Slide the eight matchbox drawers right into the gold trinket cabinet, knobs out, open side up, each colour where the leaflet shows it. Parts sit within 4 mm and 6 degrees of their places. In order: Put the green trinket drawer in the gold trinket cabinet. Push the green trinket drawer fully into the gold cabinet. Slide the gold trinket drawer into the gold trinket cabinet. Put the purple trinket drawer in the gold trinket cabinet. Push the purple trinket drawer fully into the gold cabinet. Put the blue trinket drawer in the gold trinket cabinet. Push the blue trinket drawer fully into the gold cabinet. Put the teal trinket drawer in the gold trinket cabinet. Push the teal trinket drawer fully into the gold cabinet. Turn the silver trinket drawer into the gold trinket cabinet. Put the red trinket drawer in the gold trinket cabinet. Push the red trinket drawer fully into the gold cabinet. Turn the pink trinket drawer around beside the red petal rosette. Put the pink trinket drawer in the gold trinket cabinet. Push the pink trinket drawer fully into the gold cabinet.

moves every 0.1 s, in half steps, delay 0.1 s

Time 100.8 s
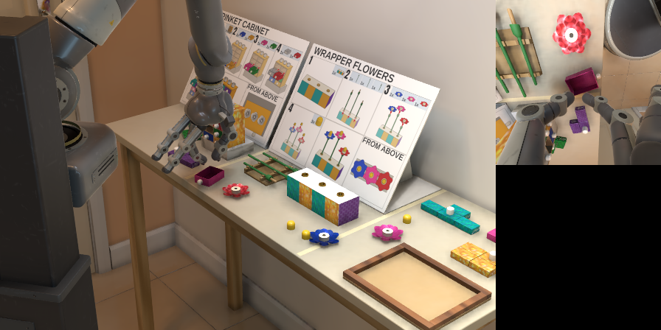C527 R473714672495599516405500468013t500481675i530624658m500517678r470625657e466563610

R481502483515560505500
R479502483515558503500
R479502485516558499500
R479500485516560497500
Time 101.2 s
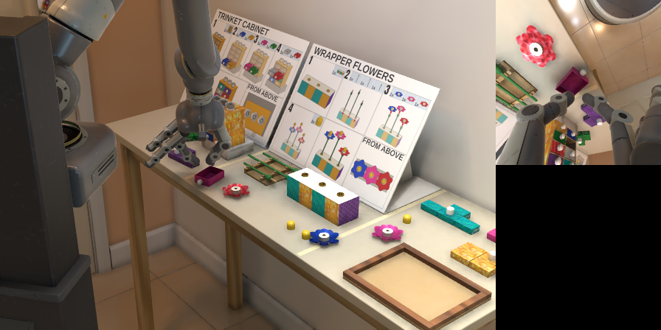C527 R469714669503596528401500513013t500481675i530624657m500517678r470625657e458557612

R479500485515560495500
R481500487515556495500
R483500487513550496500e446494538
R490500490509538496500
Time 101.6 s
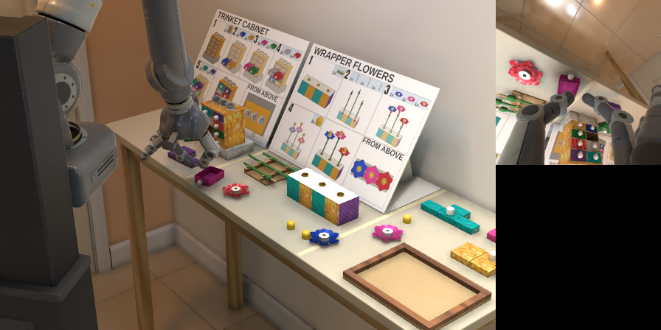C527 R465714666519592534414498552013t500481675i530625657m500517678r470625657e444554621

R493500493506524497500
R495502497502512498500
hold
hold
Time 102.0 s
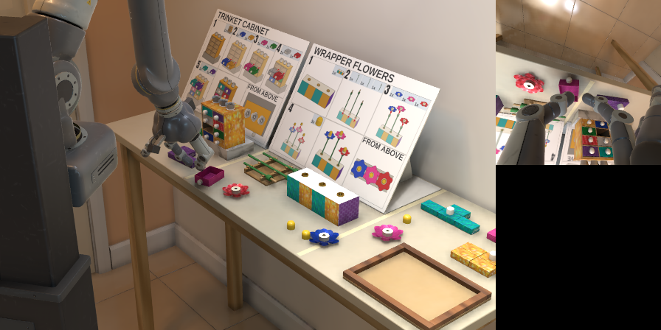C527 R465714665522591534419498559013t500481675i530625657m500517678r470625657e440554624

hold
R503516508
R509532517
R511536518
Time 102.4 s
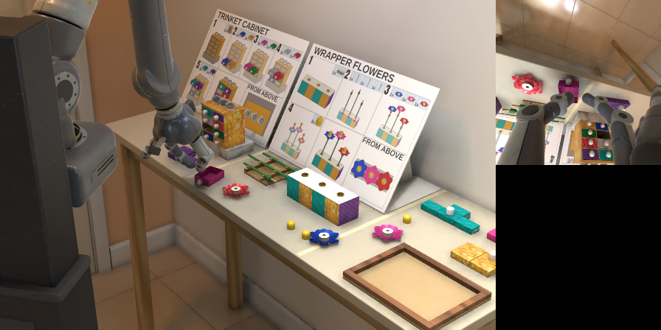C527 R466718667522591534419498558013t500481675i530625657m500517678r470625657e442558627

R508528511t500503500m500497500
R505518507t500504500m500496500
R503512504m500496500
R503506504t500504500m500496500
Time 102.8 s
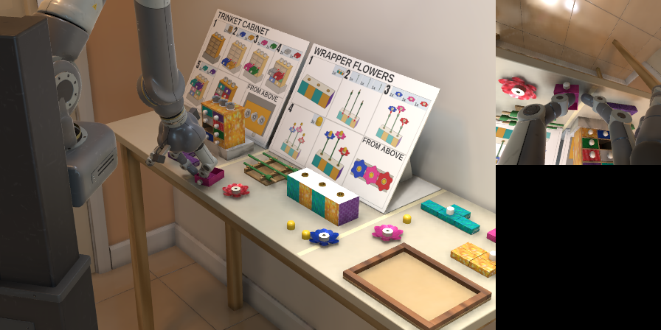C527 R467723669522591534419498558006t500484675i530625657m500514678r470625657e444562631

Rt500504500m500496500
Rt500504500m500496500
Rt500504500m500496500
Rt500504500m500496500
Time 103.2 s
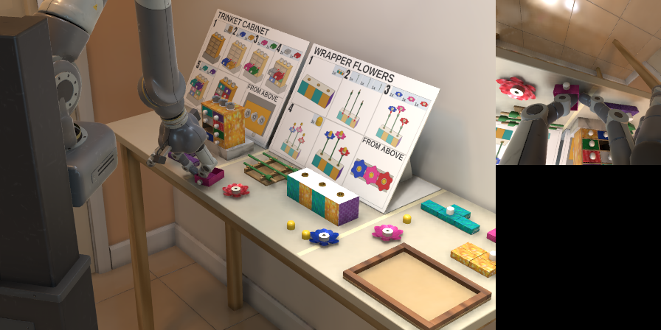C527 R467723669522591534419498558000t500488676i530625657m500510678r470625657e444562631

R498498500t500503499i500499501m500494498
R492486501t500509496i500494505m500484492r500496503
R483470509502500500500t500514492i500493506m500476486r500492507
R473454531505502495500t500509495i500492506m500485492r500493506
R467450555507506493500t500506497i500492506m500489495r500492506
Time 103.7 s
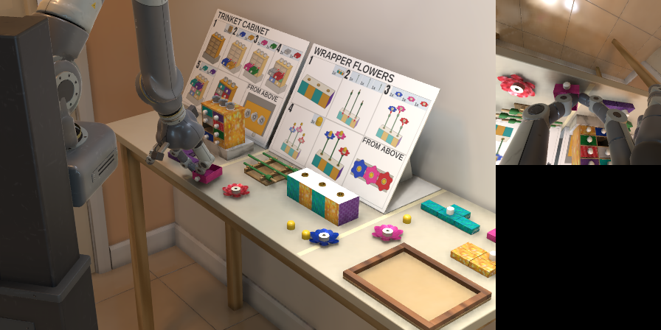C527 R465718671523591535419498559000t500489675i530619662m500508677r470620661e438558629

R465462579509508492500t500507497i500492506m500488494r500492506
R470476595510510490500t500509496i500492505m500485493r500492506e417506535
R477488598510512490500t500511495i500492505m500482491r500492505e418518543
R478494591508510490500t500513494i500492505m500480489r500495503e424524544
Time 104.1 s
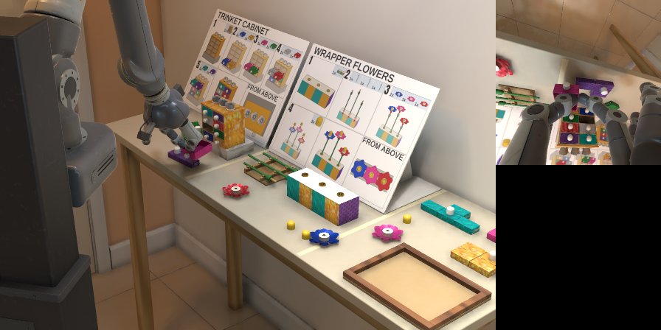C527 R457711691532586540424498565000t500489675i530608670m500508677r470609670e420558636

R482498570510506490500t500514493i500492505m500477488e445524536
R490504546510502490500t500516492i500492504m500475486r500496502
R498504523507500493500r500495503
Rt500514494i500496502m500478489r500495503
